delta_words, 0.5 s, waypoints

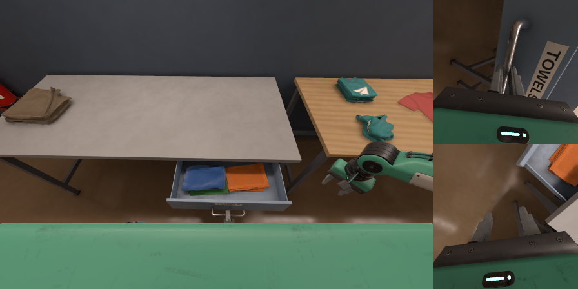R 438 590 227, 0 100 -1, -71 1 70, 50. L 53 857 186, 1 51 86, 0 -86 51, 12. Base. Head 0 54. Camera 1541, 0 81 58, 100 0 0

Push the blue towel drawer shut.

R right 0 L right 4 down 1 away 175 tipaway 0 close 12 B500500500
